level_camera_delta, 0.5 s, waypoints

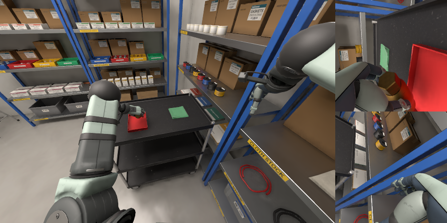R 307 238 329, 0 100 0, 52 0 85, 81, tips 13 -10 103, 18 89 104, 3 90 105, -11 90 102. L -197 500 575, -4 82 57, -100 1 -8, 31, tips 17 -15 104, 19 -60 106, 3 -59 105, -10 -50 101. Head 32 39. Camera 1429, 0 63 78, 100 0 0

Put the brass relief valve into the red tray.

R501500500500500500500 L483543492500497500485t500458481i498530487m501511496r500500500
